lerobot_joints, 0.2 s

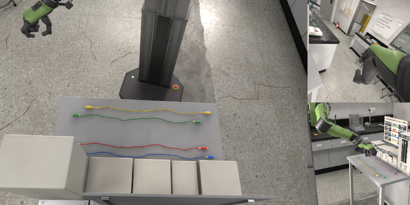R joints -37 78 125 -65 110, 403 -446 290, 28 -9 -96, 68 -68 26, 14, tips 17 27 106, 17 68 108, 6 43 74, -10 40 66. Torso joints 936. Base. Camera 951 84 1008, -47 -3 -88, -21 97 9
{"j1.pos": -37.2, "j2.pos": 78.3, "j3.pos": 125.1, "j4.pos": -64.8, "j5.pos": 110.4, "grip.pos": 14, "thumb_x.pos": 16.9, "thumb_y.pos": 26.9, "thumb_z.pos": 106.1, "index_x.pos": 17.4, "index_y.pos": 67.9, "index_z.pos": 107.9, "middle_x.pos": 6.2, "middle_y.pos": 43.5, "middle_z.pos": 74.4, "ring_x.pos": -10.2, "ring_y.pos": 40.2, "ring_z.pos": 65.8, "t1.pos": 935.9, "forward.pos": 0.0, "left.pos": 0.0, "turn_left.pos": 0.0}

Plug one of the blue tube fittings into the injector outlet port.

{"j1.pos": -36.1, "j2.pos": 77.0, "j3.pos": 124.9, "j4.pos": -65.0, "j5.pos": 108.7, "grip.pos": 14, "thumb_x.pos": 16.9, "thumb_y.pos": 26.7, "thumb_z.pos": 106.2, "index_x.pos": 17.4, "index_y.pos": 68.0, "index_z.pos": 108.0, "middle_x.pos": 6.2, "middle_y.pos": 43.5, "middle_z.pos": 73.9, "ring_x.pos": -10.2, "ring_y.pos": 40.2, "ring_z.pos": 65.9, "t1.pos": 935.9, "forward.pos": -0.1, "left.pos": 0.0, "turn_left.pos": 5.5}
